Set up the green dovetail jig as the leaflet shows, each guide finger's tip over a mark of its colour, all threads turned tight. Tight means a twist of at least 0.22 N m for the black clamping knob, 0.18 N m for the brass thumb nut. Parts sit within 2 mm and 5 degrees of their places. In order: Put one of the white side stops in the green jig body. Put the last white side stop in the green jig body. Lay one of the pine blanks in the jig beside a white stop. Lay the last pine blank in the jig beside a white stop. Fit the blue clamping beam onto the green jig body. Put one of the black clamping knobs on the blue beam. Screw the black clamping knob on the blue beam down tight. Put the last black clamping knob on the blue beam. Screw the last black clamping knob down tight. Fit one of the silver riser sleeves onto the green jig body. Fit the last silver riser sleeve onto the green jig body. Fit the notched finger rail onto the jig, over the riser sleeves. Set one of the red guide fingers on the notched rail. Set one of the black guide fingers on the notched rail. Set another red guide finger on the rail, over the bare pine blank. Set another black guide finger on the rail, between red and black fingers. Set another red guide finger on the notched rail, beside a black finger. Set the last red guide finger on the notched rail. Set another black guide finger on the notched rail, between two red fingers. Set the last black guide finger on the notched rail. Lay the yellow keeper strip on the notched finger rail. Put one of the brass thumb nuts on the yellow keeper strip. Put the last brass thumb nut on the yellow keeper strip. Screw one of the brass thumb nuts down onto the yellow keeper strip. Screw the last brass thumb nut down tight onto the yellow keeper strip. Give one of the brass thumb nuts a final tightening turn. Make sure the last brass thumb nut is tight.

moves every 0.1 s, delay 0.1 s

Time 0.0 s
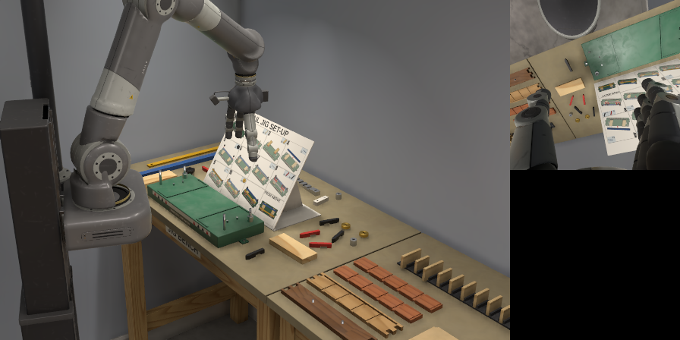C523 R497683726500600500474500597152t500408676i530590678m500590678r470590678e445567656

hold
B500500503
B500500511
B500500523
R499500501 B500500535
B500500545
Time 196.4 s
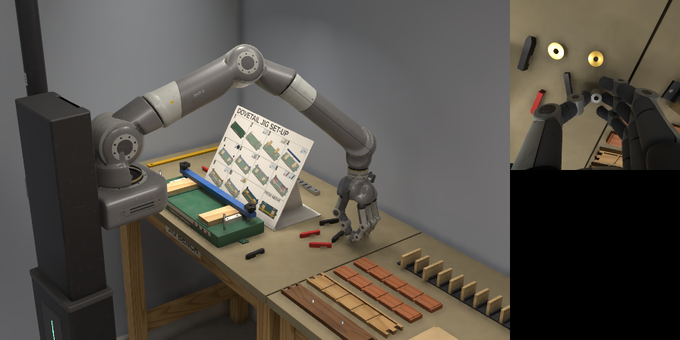C523 R577746713500600500578500438016t500481676i530515677m500521679r470515677e495622710

R490495501t500501499
R478491501500498500500i500501500m500495498r500501500
R466488502500497499500t500501499m500496499
R458488501499497499500t500503499m500495498
R454488502499497500500t500505498i500499500m500494498r500499500
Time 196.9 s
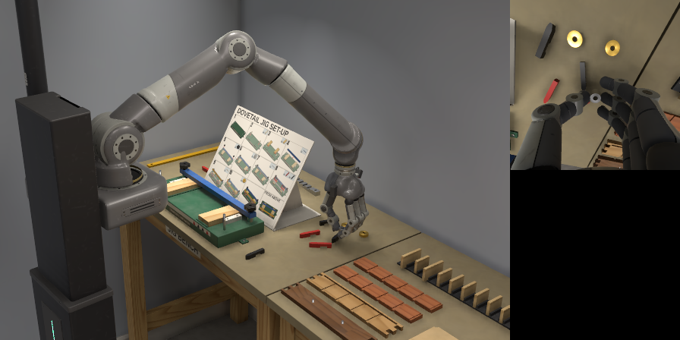C523 R566742713501600500580499440017t500480676i530517677m500520678r470516677e489613711

R453488502499496500500t500507498m500493498r500498500e471469506
R452489502499496500500t500508497i500498499r500498499e470470505
R451489502499497500500t500507498m500492498e470471502
R451488502499496500500m500493498e470472499
R452488502499496501500t500504498m500492497e470474498
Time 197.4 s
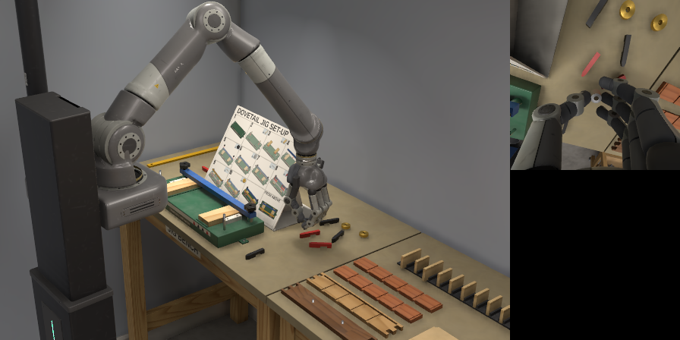C523 R539736714503600499584497446015t500482675i530515677m500520679r470514676e473595713

R452489502499496501500t500503499m500493498e469476497
R452489502499496500500i500501501r500501501
R452488502499497500500t500504499m500492497
R452488502499497500500
R452489503499496500500
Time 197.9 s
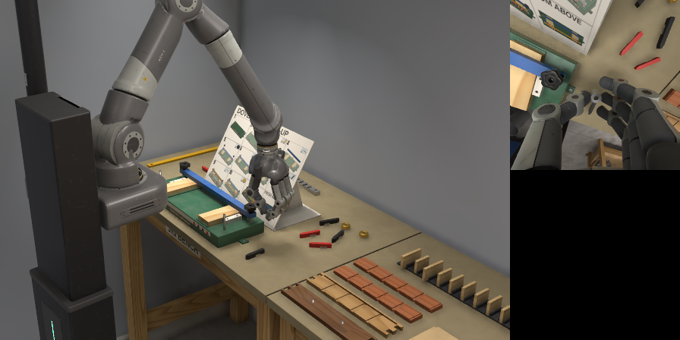C523 R512729715504600498588495452016t500481676i530516677m500520679r470515677e455580710

R453489502499496500500t500504499m500493498
R456490502499497500500t500503499m500494498
R461492502499497501500
R468496501499497501500
R475500501t500502499r500501500
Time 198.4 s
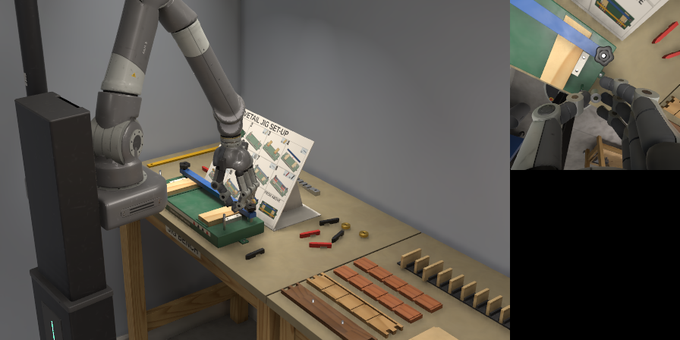C523 R487724716505600497591494459016t500481676i530516678m500520678r470515677e437571704

R483503501500499500500
R491506500
R496508500t500504499
R499508500t500505499m500493498r500499500
R500505500i500499500
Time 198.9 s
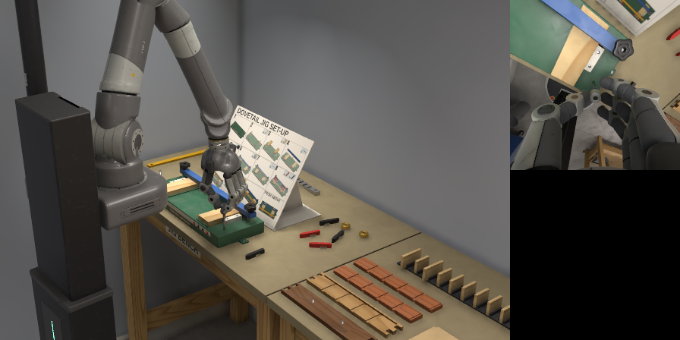C523 R481727716506600497591494460016t500480676i530516678m500520678r470516677e433570703

hold
hold
R501501499501500501500t500502499i500501500m500494498r500501500
R501502499502500502500m500495498
R501503499501499502500t500501499i500502500m500496499
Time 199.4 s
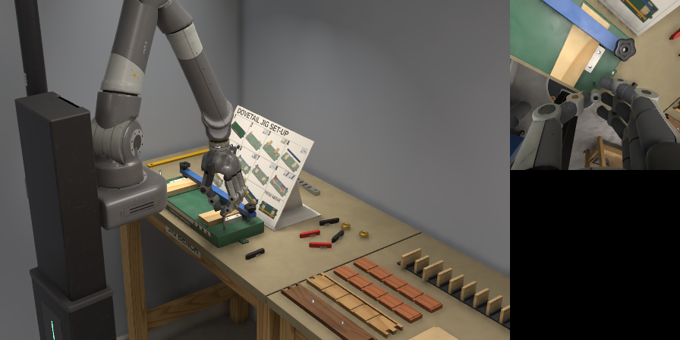C523 R481728716504600498591495460016t500480676i530516678m500520678r470515677e435571704

R501504500
R500507500t500504499i500500499m500494499
R499510500t500506498i500498500m500493498r500499500
R500511500t500507498i500498500m500493498r500498500
R500510500
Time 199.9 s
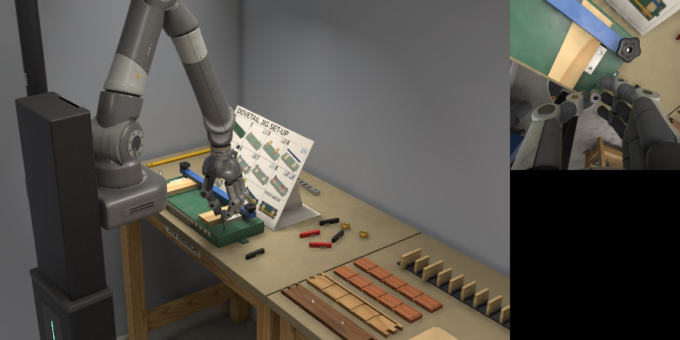C523 R481732716503600498592497461016t500480676i530516677m500519679r470515677e440572706

R500506500t500505499
Rt500504499i500501500m500494498r500501500
Rt500502499m500495498
Rt500502499i500502500r500502500
R500501500t500501499m500496498
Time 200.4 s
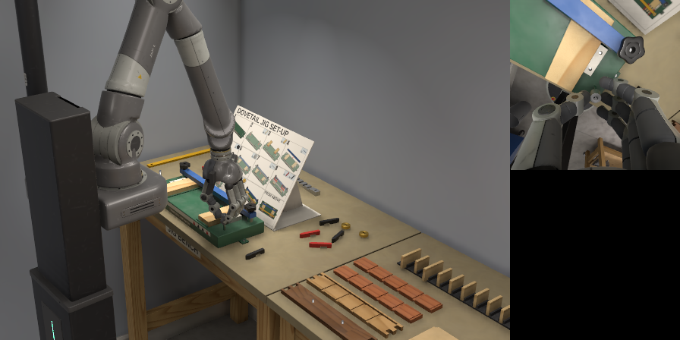C523 R481734716503600498592497460016t500480676i530516677m500520679r470515677e442574707

R500506500m500496499
R500511500t500504499i500499500m500494498
R500514500t500507498i500498500m500493498r500498500
R500514500t500508497i500497499r500497499
R500512500m500492498
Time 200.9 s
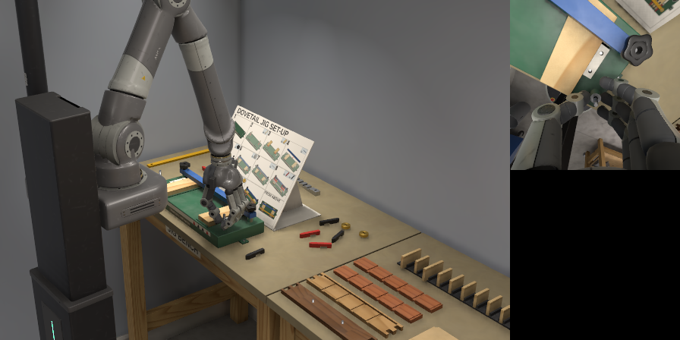C523 R481739716503600498592497460016t500481676i530516677m500520679r470515677e447576709

R500509500t500505498i500499500m500493498r500499500
R500505500500500499500t500504499i500501500m500494498r500501500
hold
Rt500503499
Ri500501501
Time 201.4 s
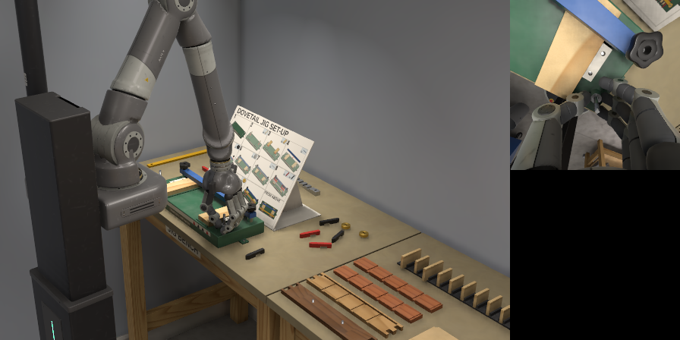C523 R481743716504600498592496460016t500481675i530515677m500520679r470515677e451579711

Rt500502499m500494498
Rt500501500i500499500m500498500
Rt500499500i500500499m500501500
Rt500498500i500502499m500502500r500502500
Rt500496500i500504500m500503500r500504500
Rt500495500i500505500m500504500r500505500
Rt500492501i500506501r500507501
Rt500492501i500505501m500502499r500506501
Rt500492501i500504501r500505501
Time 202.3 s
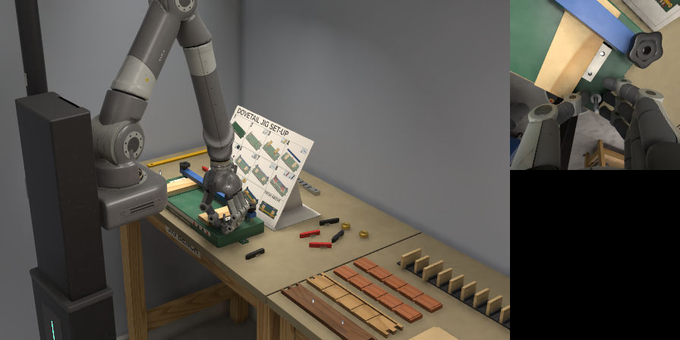C523 R481743716504600498592496460026t500476675i530521677m500525679r470521677e451579710

hold
R500499500t500495501
R500493500i500501500
R500485500
R499477500t500501500
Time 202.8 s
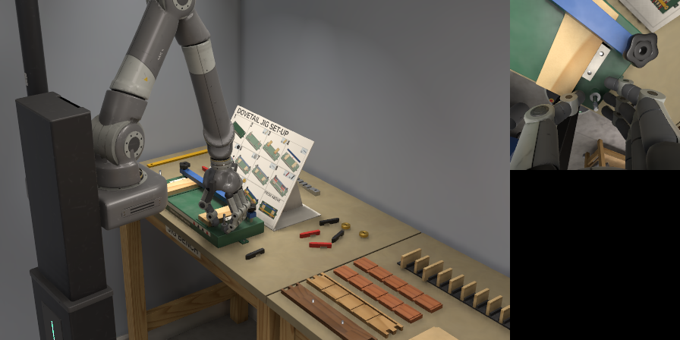C523 R481740716504600498592496460032t500470676i530524678m500525678r470524678e449578710

R500473500t500503500
R500475499
R500481499
R500490500
hold
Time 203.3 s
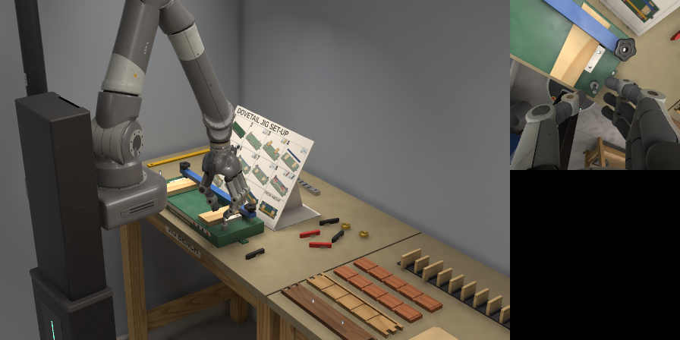C523 R481728716504600499592496460030t500472676i530525678m500525678r470524678e437571704

hold
R500500500
B500500501
B500500509
B500500523
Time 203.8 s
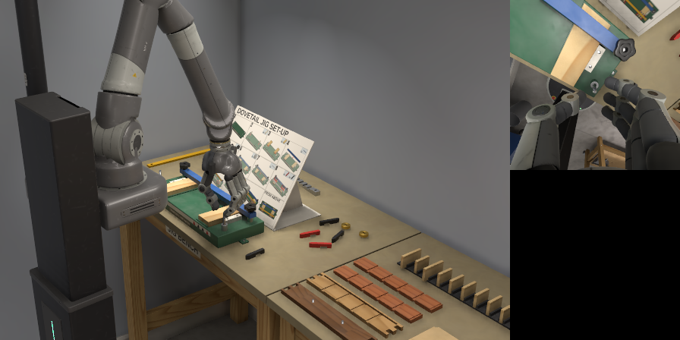C523 R481728716504600498592496461030t500472676i530525678m500525678r470524678e436570703

B500500539
R499500501 B500500553
B500500562
B500500566
B500500566
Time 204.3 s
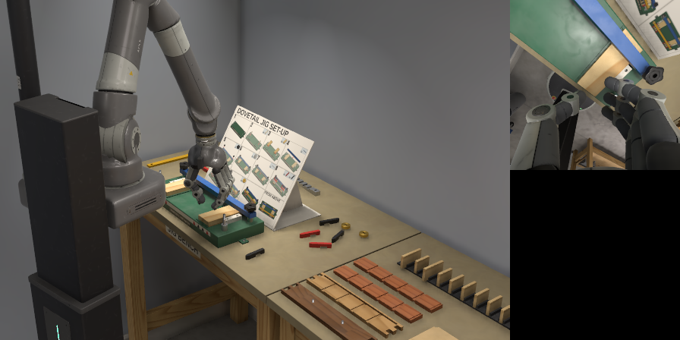C523 R468728729504600499597496478030t500472676i530525678m500525678r470524678e428570708

B500500562
B500500554
B500500542
B500500527
B501500510
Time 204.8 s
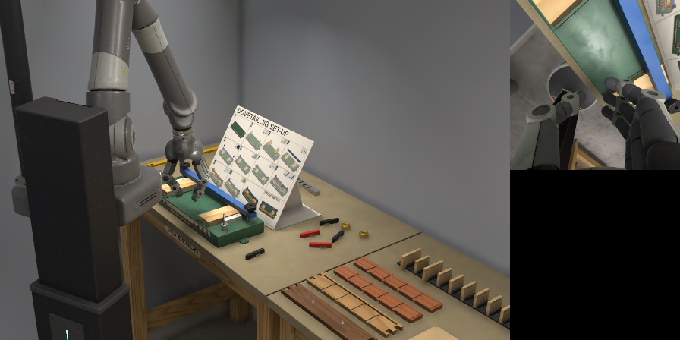C523 R451728740504600500600496499030t500472676i530525678m500525678r470524678e415570712

R501500499 B510500501
B524500499
B539500500
B547500500
B548500500
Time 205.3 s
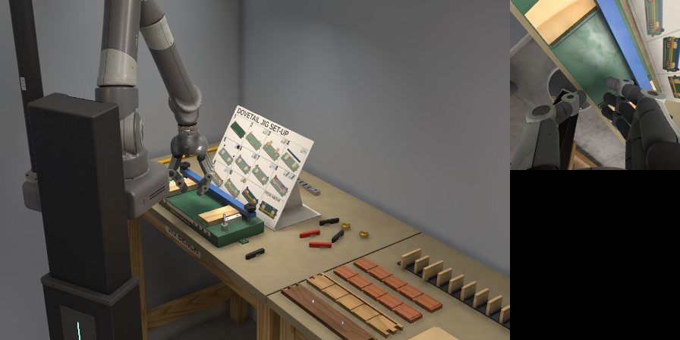C523 R456728752504600500600496499030t500472676i530525678m500525678r470524678e419570720

B542500501
B530500501
B513500500
R499499498
hold
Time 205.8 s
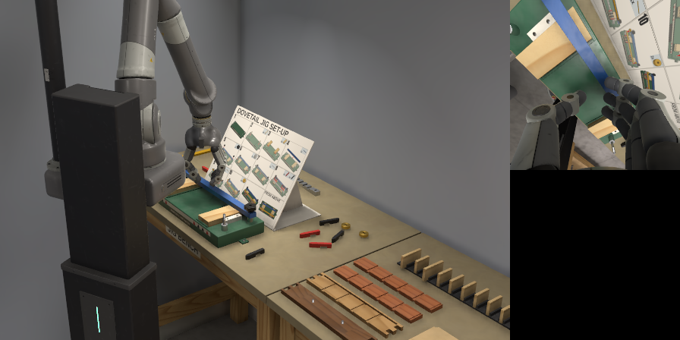C523 R464728767504600499600496499030t500472676i530525678m500525678r470524678e427570738

hold
hold
hold
hold
hold
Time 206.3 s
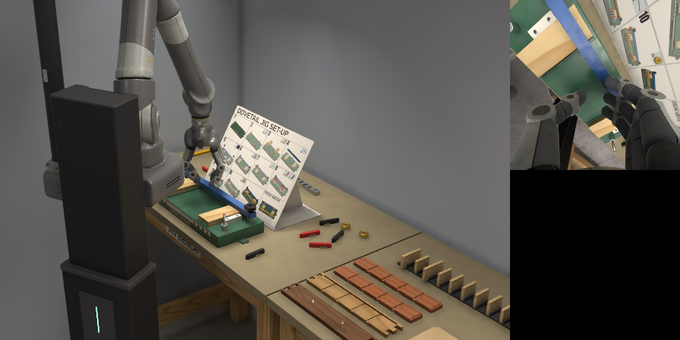C523 R463728766504600500600496499030t500472676i530525678m500525678r470524678e427570737

hold
Rt500498501i500504502m500502501r500505501
Rt500484505i500519504m500516504r500524506
Rt500460506i500552503m500538505r500561501
Rt500446501i500581486m500555500r500584483
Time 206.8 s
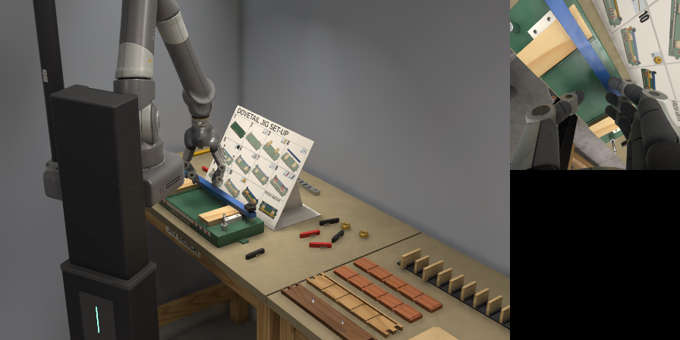C523 R463728766504600500600496499048t500464679i530537681m500535681r470540683e427570737

Rt500452495i500571480m500544496r500571474
Rt500471494i500546478m500529494
Rt500484495r500517487
Rt500491497i500509493r500506495
Rt500495498i500505496
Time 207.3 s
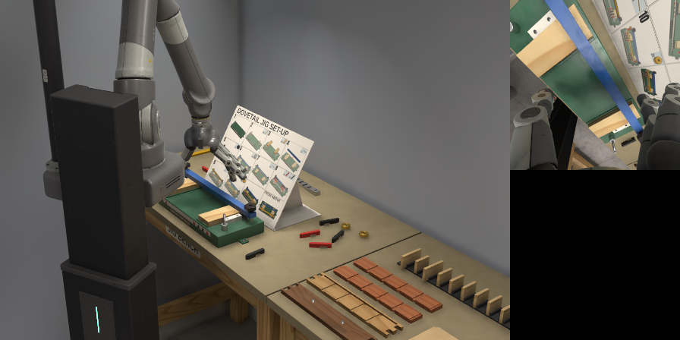C523 R464728766504600500600496499152t500411677i530621660m500590678r470623658e427570737

R500494500t500505499m500492500
R500481500t500512500m500488500
R501468500t500511500m500489500
R505458502t500509499m500489499
R512454506499499500500t500507499m500489499
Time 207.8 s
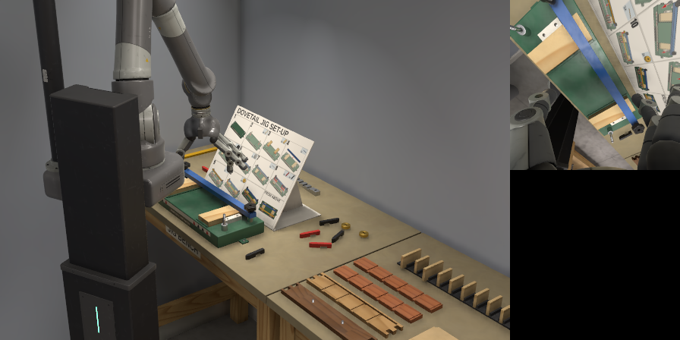C523 R464717766504600500600496499135t500419677i530624657m500577678r470625657e424567729

R521456510499498500500t500507500m500489500
R529460514499497501500t500507500m500488500
R535464518499497501500t500507500m500487500
R539466520499497500500t500508499m500488500
R539467520499497500500t500508499m500488500
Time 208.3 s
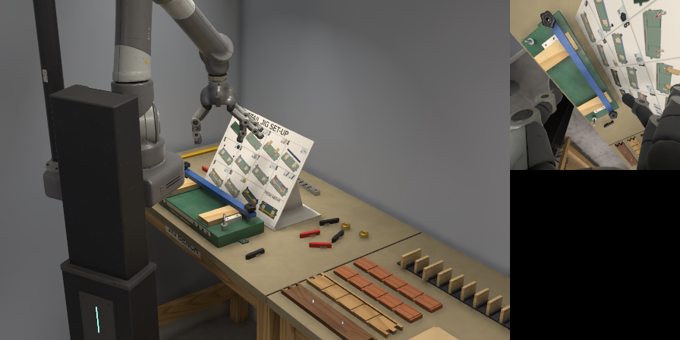C523 R478695773503600500600497504105t500430676i530625657m500558678r470625657e427562714

R538467519499497500500t500508500m500488497
R538468519499497500500t500509500m500488492
R538468520500496501500t500510500m500487485
R538468520500496501500t500510500m500488486
R539469519500496500500t500510500m500489491
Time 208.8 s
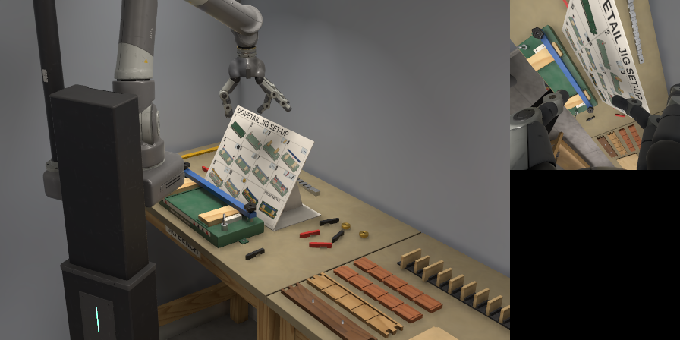C523 R499676785502600499599498511072t500442676i530625657m500537666r470625657e430565725

R539470520500495500500t500511495m500491496
R537475523500492501500t500512490m500497499
R535484526499487502500t500512486m500497500
R530494527499484502500t500513486
R524502525500483502500t500510491
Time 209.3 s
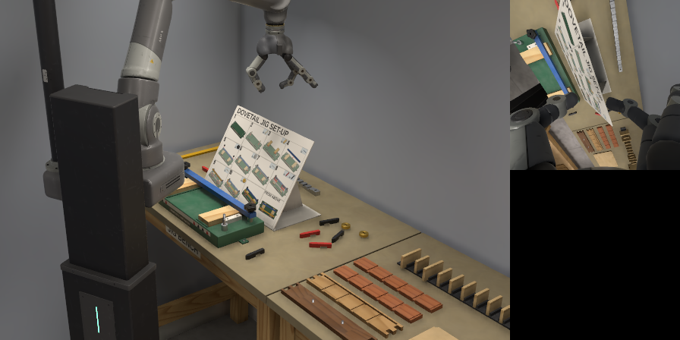C523 R519663797499600498596501528044t500461664i530625657m500528660r470625657e440574741

R518505521500482502500t500507496
R514507518501481502500t500500502m500498499
R510510515501482501500t500499503i500496503m500490496r500496504
R505511511501482501500t500499500i500500499m500500499r500500499
R502512508501482501500t500504498i500501499m500503501r500501499
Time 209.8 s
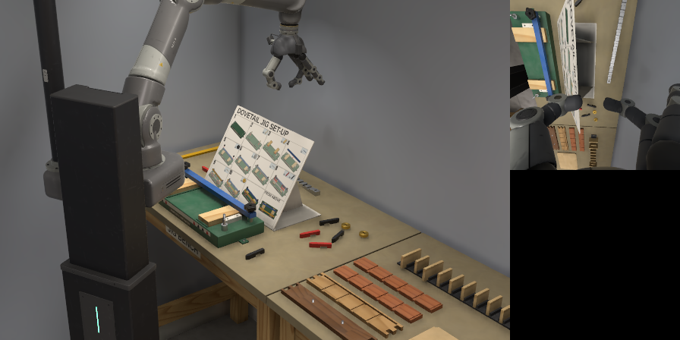C523 R528667808496600497580505560031t500467660i530622659m500522658r470623658e452583751

R501512507501482500500
R501513507501482500500
R500513507501482500500e503505504
R500512507501482501500t500501500e503505504
R500512507501482501500
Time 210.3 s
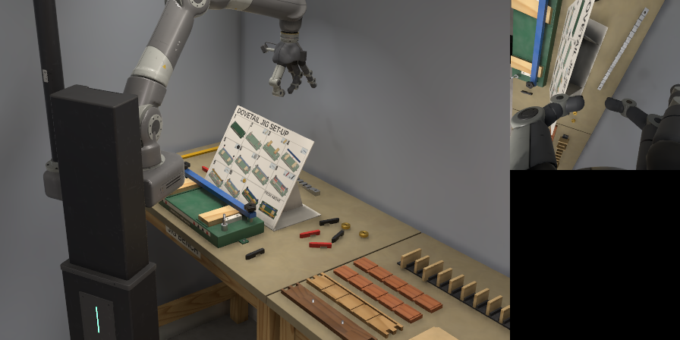C523 R528674812496600497554505584032t500471658i530625657m500526660r470625656e455587753

R501513506501482500500
R501513507501482500500
R501512507501482501500
R501512507501482501500
R501513506501482501500
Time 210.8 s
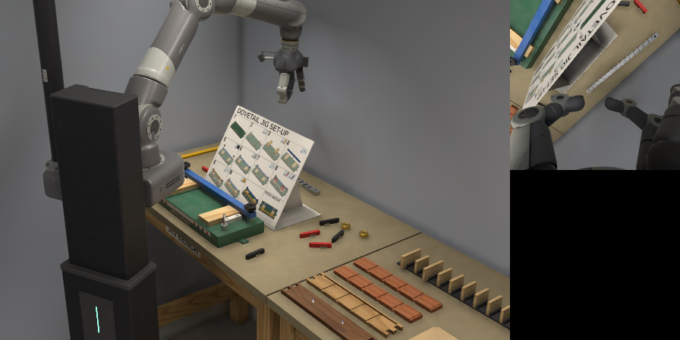C523 R528681816496600497521504598032t500471658i530625657m500526660r470625656e459590754

R500513506501482500500
R500512507501482500500
R500512507501481501500
R501513507501482501500
R501513507501482500500
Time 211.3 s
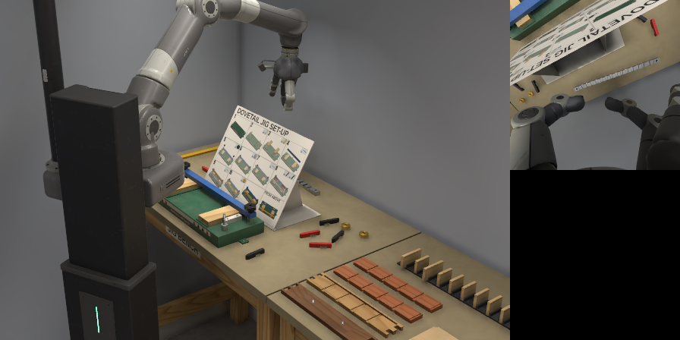C523 R529688820495600497484503599032t500471658i530625657m500526660r470625656e463593756

R500513507501482500500
R500512507501482501500
R501512507501482501500
R501513506501482501500
R500513506501482501500
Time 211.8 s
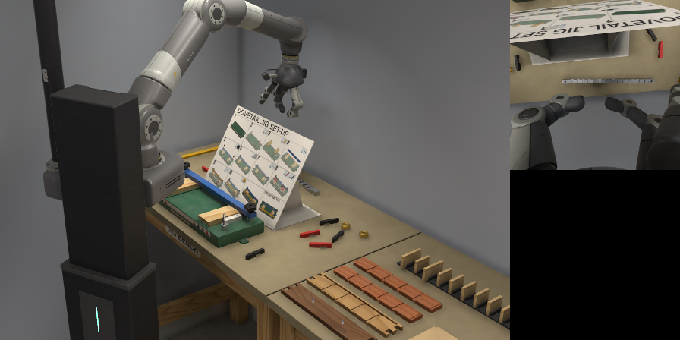C523 R529695824495600496451501587032t500471658i530625657m500526660r470625657e467597758

R500512507502482500500
R501513507502482500500
R501513507501482501500
R501512507501482501500
R500513507501482501500
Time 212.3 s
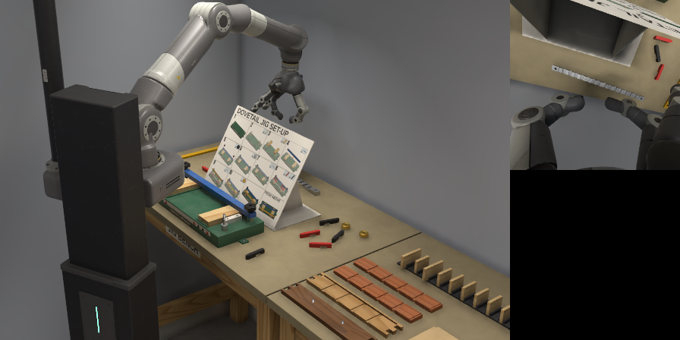C523 R529703828495600497423498564032t500471658i530625657m500526660r470625657e471602759

R500512507501482500500
R500513507501482500500
R500512507501482501500e503510505
R501513506501482501500
R501513507501482500500
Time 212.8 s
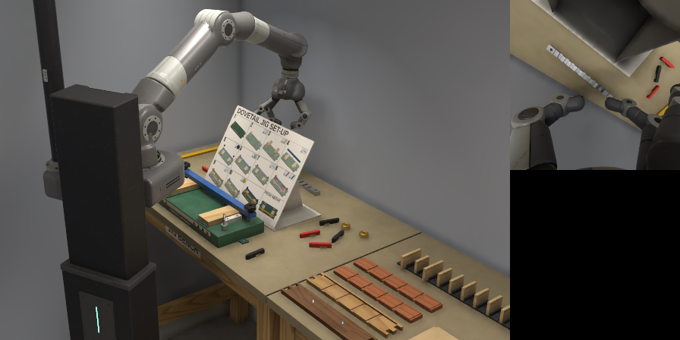C523 R529710832494600496406496533032t500471658i530624657m500526660r470625657e474608761

R501512507501482500500
R501512507502482501500
R501513506502482501500
R500513506501482501500
R500512508501482501500
